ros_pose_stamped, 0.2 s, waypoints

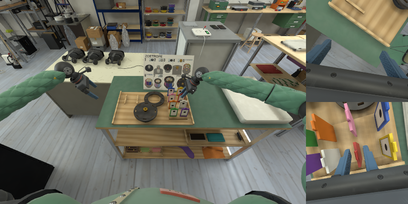R 782 -214 108, 0 44 -90, 100 -2 0, 28. L 723 391 194, 16 -41 -90, -93 -37 0, 110. Base. Head 0 48. Camera 143 1 744, 66 0 -75, 1 -100 0
right_pose: {position: {x: 0.7821, y: -0.2145, z: 0.1085}, orientation: {x: -0.695, y: -0.683, z: -0.159, w: 0.159}}
right_gripper: {position: 0.0279}
left_pose: {position: {x: 0.7225, y: 0.3911, z: 0.1942}, orientation: {x: 0.807, y: -0.546, z: 0.186, w: 0.126}}
left_gripper: {position: 0.1100}
base: {forward: 0.0000, left: 0.0000, turn_left: 0.000}
head: {pan: 0.007, tilt: 0.837}

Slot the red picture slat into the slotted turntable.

right_pose: {position: {x: 0.7825, y: -0.2145, z: 0.0920}, orientation: {x: -0.696, y: -0.683, z: -0.158, w: 0.157}}
left_pose: {position: {x: 0.7227, y: 0.3916, z: 0.1936}, orientation: {x: 0.807, y: -0.546, z: 0.186, w: 0.126}}
head: {pan: 0.006, tilt: 0.835}
